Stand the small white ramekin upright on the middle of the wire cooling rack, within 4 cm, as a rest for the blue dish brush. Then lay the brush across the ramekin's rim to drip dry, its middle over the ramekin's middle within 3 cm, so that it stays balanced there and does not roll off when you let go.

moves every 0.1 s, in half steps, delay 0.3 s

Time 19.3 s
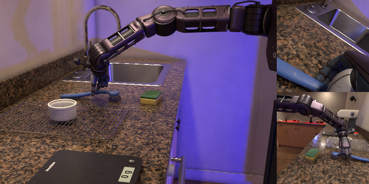C516 R457586544478598503513500599012t513527604i520553605m505552605r492534553l482533548e525516532

R504424498500498502500
R500408486501492504500r500500498l500500498
R496402468499484506500
R489416443499478508500e506448497
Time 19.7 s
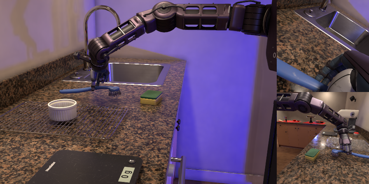C516 R457577543478597503512500599012t512527604i520552605m505552605r492534551l482533546e525509536

R483442415499474508500r500501498l500501499
R477470398499474508500
R474488392499474510500
R474498392499474510500
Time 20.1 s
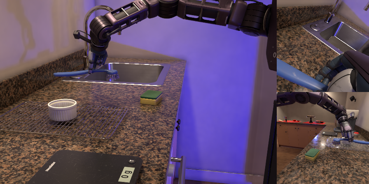C516 R454560532472596499498501600012t513527604i520552605m505552605r492534549l482533544e527499536

R476498392499474510500
R476498392499474510500
R476500392497472510500
R477514400497474510500t503513496m500493497r500501499l500501499
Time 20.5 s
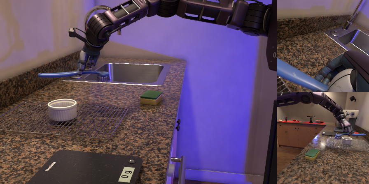C516 R448559509467594493479500598012t513527604i520552605m505552605r492534548l482534544e525499523

R481536418499476510500e498550454
R489548447499480508500e497550476
R495546478499484506500e498538502
R502530498
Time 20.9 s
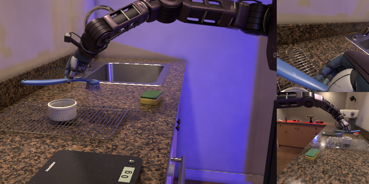C516 R443563488463592485461499592012t513527604i520552605m506551605r492535547l482535543e524506509

hold
R504500499
hold
hold
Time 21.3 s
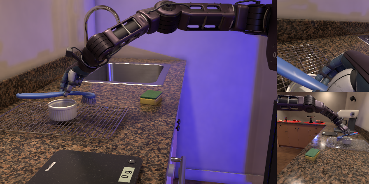C516 R442570486462591482455498589012t514527604i520552605m506551605r492535547l482535543e524511510

R502506500
R502514502
R502520500
R504520499
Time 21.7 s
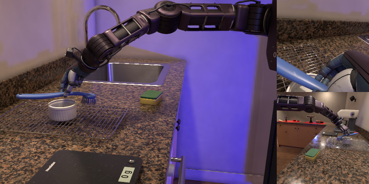C516 R442570485462591482455498589012t514527604i520552605m506551605r492535547l482535543e524512509

R504516499
R502510500
hold
hold
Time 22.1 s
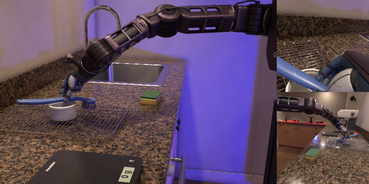C516 R442575485462591482455498589012t514527604i520552605m506551605r492535547l482535543e524515508

R504500499t501510497i499494498m499496498r500501500
Rt500503499i500498499m500498499r500501500
Rt500499500i500501500m500501500r500499500
Rt500497500i500503500m500503500r500499500
Rt500495500i500505500m500505500
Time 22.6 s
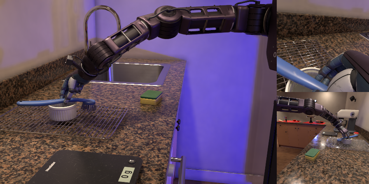C516 R442575485461590482455498589012t514527604i520552605m505551605r492536547l482535543e524515508

Rt499491500i500509500m500509500r500499503l500499503
Rt499493500i500506500
Rt499496500r500499506l501498505
Rm500502501l500500503
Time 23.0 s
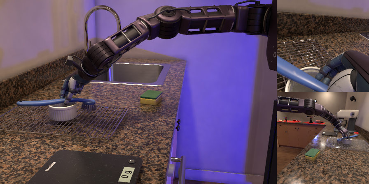C516 R442576485462591482455498589021t514522604i520556605m506555605r492535547l482535543e524516508

Rl500500502
Rr500500502l500500501
R504486499l501499502
R504472499r500500502
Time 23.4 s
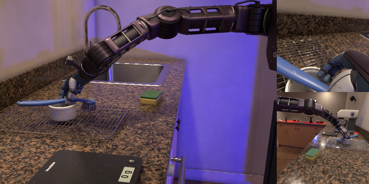C516 R442576485462591482455498589032t513517604i520561605m506562605r492534553l482534548e524516508

R504454499l500500501
R506438501
R516422502
R527412505
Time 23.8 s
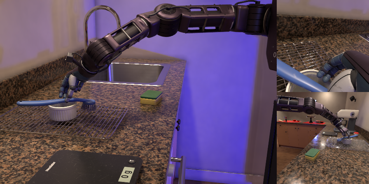C516 R442571485461591482455498589032t513517604i520561605m506562606r492534556l482533550e524512509

R537414507
R543426509
R537448507
R525466505
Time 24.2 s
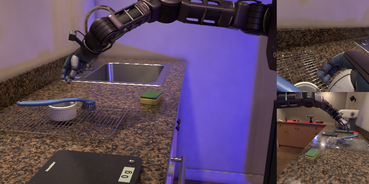C516 R446554486461590482455498589032t513517604i520561605m506562606r492534556l482533550e524500517

R512482500
hold
hold
hold
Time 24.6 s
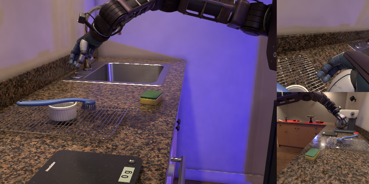C516 R452546488461590482455498589032t513517604i520561605m506562606r492534556l482533550e526495523

hold
hold
R504498499
hold
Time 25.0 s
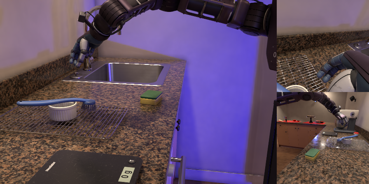C516 R452546487461591482455498589032t513517604i520561605m506562606r492534556l482533550e526495522

hold
hold
hold
hold
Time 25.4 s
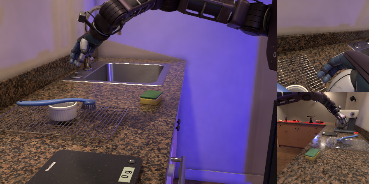C516 R452546487462591482455498589032t513517604i520561605m506562606r492534556l482533550e526495523

done
